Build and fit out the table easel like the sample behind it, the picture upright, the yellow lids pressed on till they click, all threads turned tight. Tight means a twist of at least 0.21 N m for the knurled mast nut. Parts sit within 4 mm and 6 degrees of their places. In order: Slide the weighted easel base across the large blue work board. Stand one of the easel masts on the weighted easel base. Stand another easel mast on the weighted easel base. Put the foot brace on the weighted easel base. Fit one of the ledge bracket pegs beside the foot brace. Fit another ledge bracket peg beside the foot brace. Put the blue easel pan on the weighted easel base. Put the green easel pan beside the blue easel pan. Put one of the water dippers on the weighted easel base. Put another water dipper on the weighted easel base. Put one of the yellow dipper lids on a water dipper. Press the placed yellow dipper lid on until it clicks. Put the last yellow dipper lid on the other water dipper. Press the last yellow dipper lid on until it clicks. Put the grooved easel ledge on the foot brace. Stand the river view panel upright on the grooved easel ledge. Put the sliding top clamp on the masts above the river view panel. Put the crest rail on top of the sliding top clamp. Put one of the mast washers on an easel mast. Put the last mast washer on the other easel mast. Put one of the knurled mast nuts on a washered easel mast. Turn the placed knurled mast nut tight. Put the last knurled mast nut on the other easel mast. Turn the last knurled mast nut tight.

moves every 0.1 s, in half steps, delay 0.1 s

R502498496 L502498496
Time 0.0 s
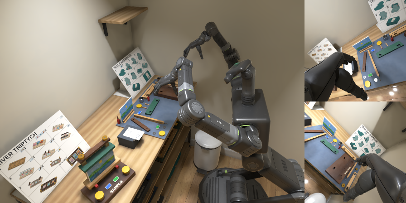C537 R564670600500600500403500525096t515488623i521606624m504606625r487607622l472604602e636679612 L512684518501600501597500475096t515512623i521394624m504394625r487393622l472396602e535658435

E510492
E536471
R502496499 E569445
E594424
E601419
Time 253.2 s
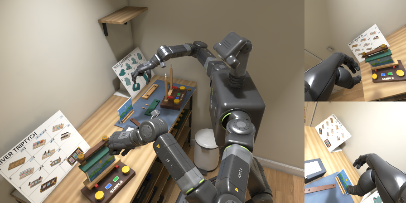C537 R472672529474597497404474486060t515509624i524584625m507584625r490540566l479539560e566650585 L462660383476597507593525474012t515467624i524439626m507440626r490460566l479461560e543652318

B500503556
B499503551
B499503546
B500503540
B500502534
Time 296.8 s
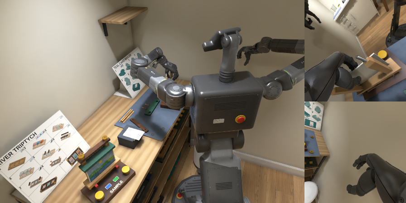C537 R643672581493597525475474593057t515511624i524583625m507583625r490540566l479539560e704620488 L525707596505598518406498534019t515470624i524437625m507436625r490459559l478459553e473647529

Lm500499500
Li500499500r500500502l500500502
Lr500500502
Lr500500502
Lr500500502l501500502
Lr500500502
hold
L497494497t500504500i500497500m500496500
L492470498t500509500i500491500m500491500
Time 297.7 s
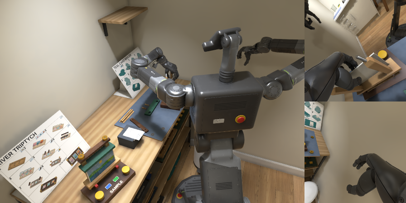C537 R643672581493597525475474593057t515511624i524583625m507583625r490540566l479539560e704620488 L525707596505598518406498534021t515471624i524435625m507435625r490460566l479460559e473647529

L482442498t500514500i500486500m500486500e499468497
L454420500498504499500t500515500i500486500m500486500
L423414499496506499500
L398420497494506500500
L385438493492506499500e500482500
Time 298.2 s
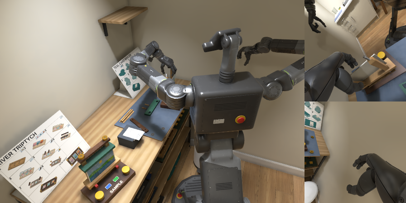C537 R643672581493597525475474593057t515511624i524583625m507583625r490540566l479539560e704620488 L517693596505598517407499536055t515488624i524418625m507418625r490460566l479460559e472642527

L387486479489506501500e492496493
L398534464489506503500
L426584449490504505500
L454606446492502506500
L476620444492502504500e462544467
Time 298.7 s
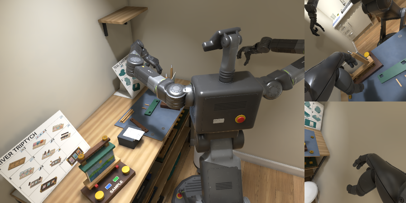C537 R643672581493597525475474593057t515511624i524583625m507583625r490540566l479539560e704620488 L492694590505599509409501541058t515490624i524417625m507417625r490460566l479460559e467643523

L488620446492500504500e471544474
L492622447492500504500e478542478
L492620451494500505500e483542480
L492610458495500503500
L493598464495498503500
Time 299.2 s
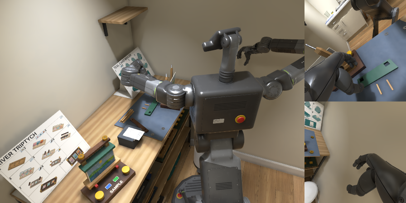C537 R643672581493597525475474593057t515511624i524583625m507583625r490540566l479539560e704620488 L487725577501600503409500541058t515490624i524417625m507417625r490460566l479460559e460654517

L495576475
L499560485
L500532494
L501510496
L501498498
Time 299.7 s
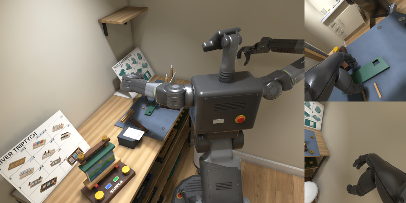C537 R643672581493597525475474593057t515511624i524583625m507583625r490540566l479539560e704620488 L486743571500600500408500540058t515490624i524417625m507417625r490460566l479460559e460663516

hold
hold
L500510500
L500522500
L500528500e512510510
L498524499
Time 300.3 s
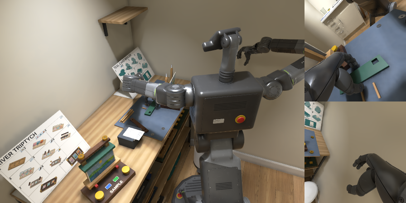C537 R643672581493597525475474593057t515511624i524583625m507583625r490540566l479539560e704620488 L486746571500600500408500540058t515490624i524417625m507417625r490460566l479460559e460665516

L501518498
L501514498
L501506498
hold
hold
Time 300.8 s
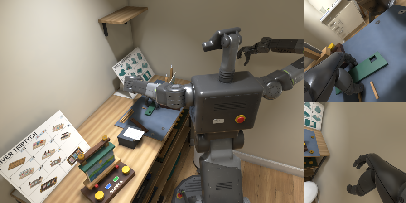C537 R643672581493597525475474593057t515511624i524583625m507583625r490540566l479539560e704620488 L486750571500600500408500540058t515490624i524417625m507417625r490460566l479460559e462667518

Lt500498500i500501500
Lt500492500i500507500m499506500
Lt500488500i500512500m500512500
Lt500498500i500501500m500501500
Lt500494499i499502500m500501499r500500499l500500499
Lt501485497i499505499m499504498r500500497l500500497
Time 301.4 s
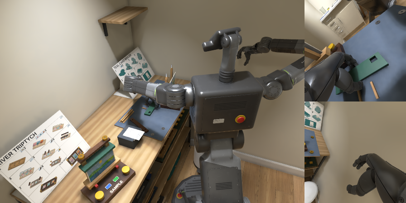C537 R643672581493597525475474593057t515511624i524583625m507583625r490540566l479539560e704620488 L486750571500600500408500540046t515484624i524423625m507423625r490460566l479460559e462666518

Lt501477495i499510498m499510497
Lt501480496i499510498m500509498r500500497
Lt501479495i499513498m500511498r500500497l501499498
Ll501499498
Lt502479495r500500497l501499498
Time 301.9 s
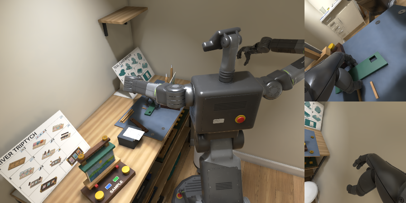C537 R643672581493597525475474593057t515511624i524583625m507583625r490540566l479539560e704620488 L486750571500600500408500540041t515480624i523424625m506424625r490460562l479460555e462666518

Li499512498l500500498
Lr500499497l500500498
hold
L501490498r500499498l500499498
L501466498498498499500
L501432498498494499500
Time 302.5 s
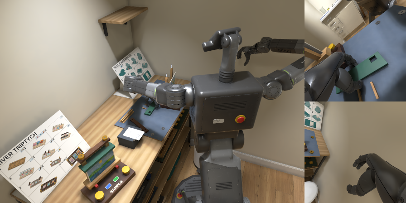C537 R643672581493597525475474593057t515511624i524583625m507583625r490540566l479539560e704620488 L486749571500600500408500540041t515480624i523424625m506424625r490459557l479459552e462666518

L503400499501488498500r499499499e469448473
L505378497501482496500e463436463
L508366496500474494500
L508362496499470491500
L509360499499468491500e472454455
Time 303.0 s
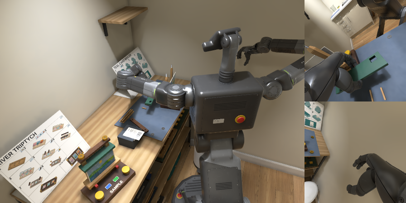C537 R643672581493597525475474593057t515511624i524583625m507583625r490540566l479539560e704620488 L487722571503600500403503526041t515480624i523424625m506424625r490458557l478458551e454654510

L512362502501464492500e476450457
L522372509500456494500
L532386519500448494500
L540408525498442493500
L545428531500440494500
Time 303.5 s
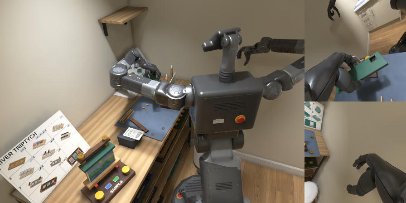C537 R643672581493597525475474593057t515511624i524583625m507583625r490540566l479539560e704620488 L493691574509600503401509489041t515480624i523424625m506424625r490458557l478458551e448643500

L550446535499440496500e499472489
L551458537499440497500e505466497
L552468540499440497500
L554478540499440497500
L556484543499438497500
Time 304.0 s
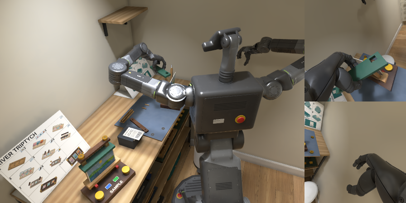C537 R643672581493597525475474593057t515511624i524583625m507583625r490540566l479539560e704620488 L505680583510599506420511441041t515480624i523424625m506424625r490458557l478458551e449636497

L558488543499440497500e533446529
L558492543499440497500
L558494543499438497500e551444544
L558498543498438499500e555462553
L559500544498438499500e564470562
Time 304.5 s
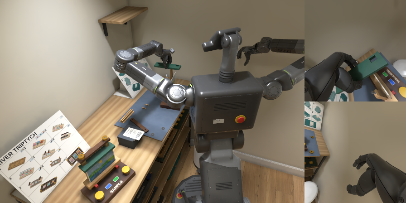C537 R643672581493597525475474593057t515511624i524583625m507583625r490540566l479539560e704620488 L519678595507599509460511409041t515480624i523424625m506424625r490458557l478458551e457624505

L558500542498438499500
L558498542498438499500
L559496540498438499500
L558494535498438499500
L558494529498438499500e611478552
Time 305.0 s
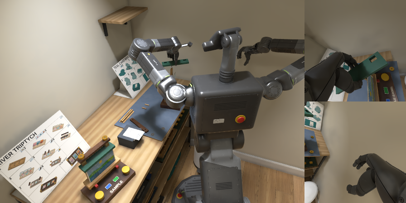C537 R643672581493597525475474593057t515511624i524583625m507583625r490540566l479539560e704619488 L534678605503600508512508401041t515480624i523424625m506424625r490458557l478458551e477616521

L557494524498440499500e615486547
L558490521496440499500e614502545
L557488512496442499500e604518541
L553484498494448500500e593520532
L544484487494456500500e582512520
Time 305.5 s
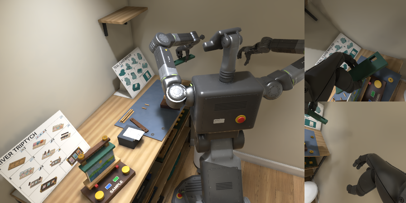C537 R643672581493597525475474593057t515511624i524583625m507583625r490540566l479539560e704620488 L549677611500600506559505420041t515480624i523424625m506424625r490458557l478458551e505615533

L534482479494464500500
L524484476496474501500
L514488483498486499500
hold
L496496499500500500500
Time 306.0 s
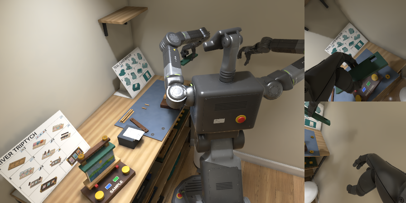C537 R643672581493597525475474593057t515511624i524583625m507583625r490540566l479539560e704619488 L557674607499600501577502436041t515480624i523424625m506424625r490458557l478458551e519616535

hold
hold
B500498505
B501494518
B502488535
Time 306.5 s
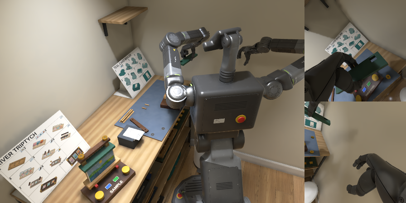C537 R642672582493597525474474593057t515511624i524583625m507583625r490540566l479539560e704619489 L555674607499600501577502436041t515480624i523424625m506424625r490458557l478458551e519616535

B503482551
B503478561
B504476568
B504477566
B504478562
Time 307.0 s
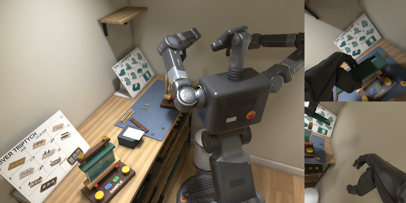C537 R627672596488597523455474586057t515511624i524583625m507583625r490540566l479539560e706619514 L537674602498600501589502454041t515480624i523424625m506424625r490458557l478458551e516616525

B503482551
B502487537
B501494520
hold
hold
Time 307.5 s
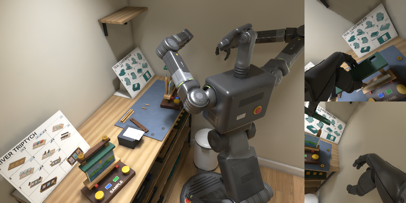C537 R614672603485597521443474578057t515511624i524583625m507583625r490540566l479539560e704619538 L524674597498600501594502467041t515480624i523424625m506424625r490458557l478458551e514616516

hold
hold
L503500500
hold
hold
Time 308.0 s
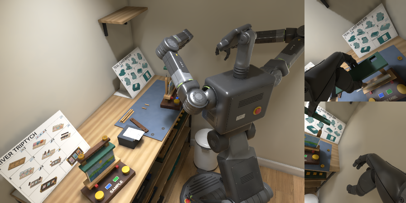C537 R614672603485597521444474578057t515511624i524583625m507583625r490540566l479539560e704619537 L524674597498600501594502466041t515480624i523424625m506424625r490458557l478458551e514616517

hold
R502496494t500501500i500499500 L497500495
R526494490503496500500t500507500i500493500m500494500 L493510492
R548494481503490502500t500512500i500488500m500488500 L492524491501500498500
R541506477505482509500t500512500i500488500m500488500 L493526492
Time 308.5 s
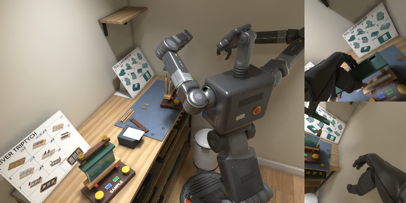C537 R617672602484596522442473577050t515514624i524579625m507579625r490540566l479539560e706622536 L523675596499600501594502466041t515480624i523424625m506424625r490458557l478458551e513616516

R520520475509474515500t500510500i500488500m500488500 L499526494
R496532479512468520500t500509500i500488500m500488500 L498520496
R468542482514464524500t500510500i500495500m500495500e509644495 L497512498
R447552486513460528500t500503500i500495500m500495500e497582500
R445548492513466525500t500503500i500498500e489556507
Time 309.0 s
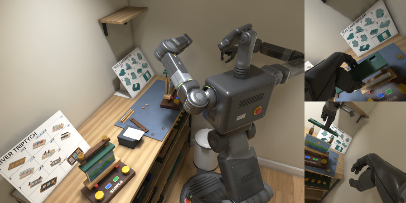C537 R617679597463590523431457558017t515531624i524562625m507563625r490540566l479539560e716657531 L523681596499600501594501466041t515480624i523424625m506424625r490458557l478458551e511619517

R448542495511472524500t500503499i499497499m500497499e481584511
R447538496510474523500t500501500i500499500m500499500
R434552497510470526500t500503499i500498500m500498499
R416562497512464530500t501509497i499495499m499495498r500500497l500500498
R400568498514462531500t500501500i500501500m500501500r501500500l500499500
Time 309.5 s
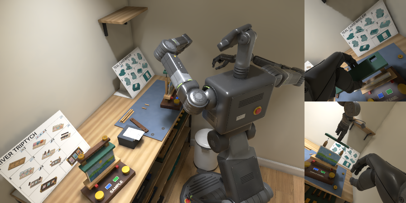C537 R601691597439577518430437534011t515533624i524559625m507559625r490540566l479539560e709681534 L523681596499600501594501466041t515480624i523424625m506424625r490458557l478458551e511619517

R392568499513462528500m500502501r500500501 L497498498
R387566498513468525500l500500501
R386562499512472520500t500498501
R385558501509480515500
R385552507507486511500
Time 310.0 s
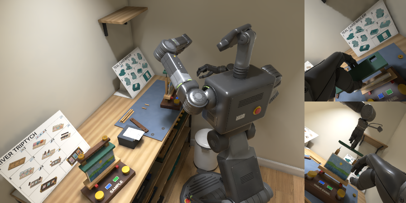C537 R573707597420560504440420508012t515533624i524560625m506560625r490540566l478539560e677714537 L523681596499600501594501467041t515480624i523424625m506424625r490458557l478458551e511619517

R387548508505490507500
R389544509505492504500e396506522
R396538510504494501500e406496523
R409528510504498501500e416490520
R427516512
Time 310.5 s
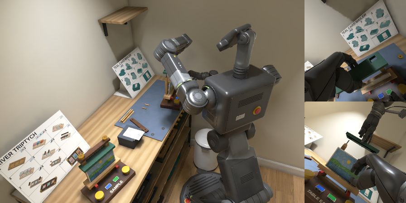C537 R546719600417556499444417500012t515533624i524560625m506560625r490540566l478539560e649718543 L523681596499600501594501466041t515480624i523424625m506424625r490458557l478458551e511619517

R443508511502500501500
R468502508500500500500
hold
hold
hold
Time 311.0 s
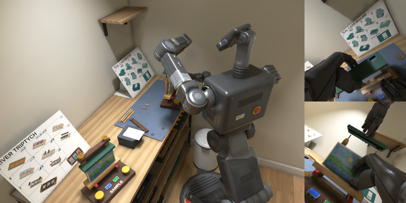C537 R536721602417556499444417499012t515533624i524560625m506560625r490540566l478539560e637716545 L522681596499600501594501466041t515480624i523424625m506424625r490458557l478458551e511619517

hold
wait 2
R501496496
R504496495
hold
hold
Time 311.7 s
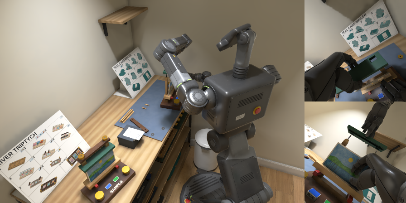C537 R536721602417556500444417500012t515533624i524560625m506560625r490540566l478539560e638716545 L523681596499600501594501466041t515480624i523424625m506424625r490458557l478458551e511619517

R500498497
hold
L500500497500498500500
L502506497499498502500
L505514497
L504524498
L501532498e499524512
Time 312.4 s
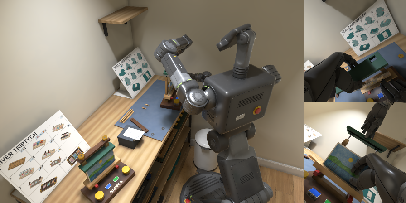C537 R537721602417556500444417500012t515533624i524560625m506560625r490540566l478539560e638716545 L523683596498600500594502467041t515480624i523424625m506424625r490458557l478458551e512620518

L500534497e491532511
L500530497
L498526496
L498522496
L500518497t503479495m500511497r500499499
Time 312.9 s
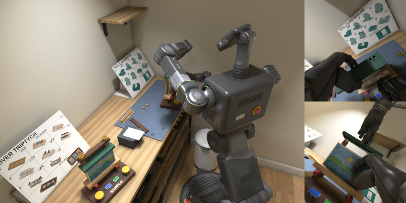C537 R536721602417556500444417500012t515533624i524560625m506560625r490540566l478539560e638716545 L523691596498600500594502467041t515480624i523424625m506424625r490458557l478458551e511625519

R500498497 L500516497
L500520497
L500518497
L500510497
hold
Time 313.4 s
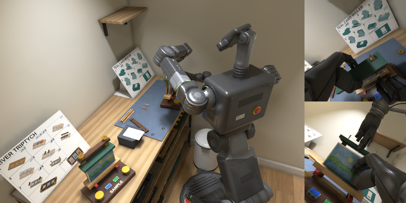C537 R536721602417556500444417500012t515533624i524560625m506560625r490540566l478539560e638716545 L523696596498600500594502467041t516480624i523425625m507424625r490457556l478458551e510628520

hold
hold
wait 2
R493498499 L500498497498500499500
R486498502 L500500497500502497500
R486498502 L500504497
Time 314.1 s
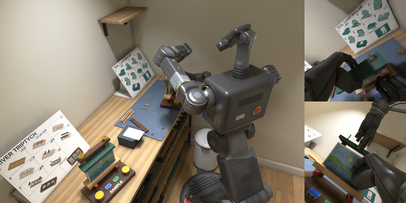C537 R536721602417556500444417500012t515533624i524560625m506560625r490540566l478539560e637716545 L523697596499600500594501467041t516480624i524425625m507424625r490457556l478458551e510628520

R489498501 L498504496
L500504497
L500504497
R500498497 L500508497
L500510497
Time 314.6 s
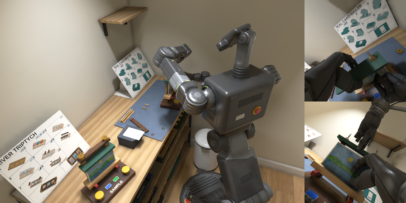C537 R534721603417556500444417500012t515533624i524560625m506560625r490540566l478539560e635715546 L523698596500600500594500466041t516480624i524425625m507425625r490457556l478458551e509629520

L500510497
L500510497
L500508497
Lt501479495
L501500498
